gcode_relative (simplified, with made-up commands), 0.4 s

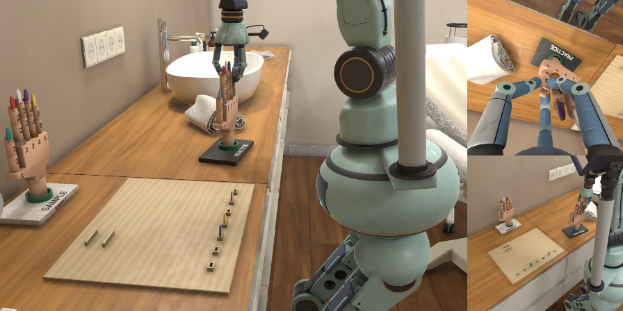R 313 -187 217, 1 -1 -100, 23 97 -1, 14, tips 0 -15 146, 12 7 146, -13 8 146. Base. Camera 150 1108 482, 12 -93 -36, -99 -12 -1

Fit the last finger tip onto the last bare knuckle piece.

G91 G1 X0.4 Y0.4 Z0.0 A0.0 B0.0 C0.0 S21.0
M100 (thumb) 0.0 -4.3 -0.1
M100 (index) 4.7 3.3 0.6
M100 (middle) -3.1 2.6 -0.2
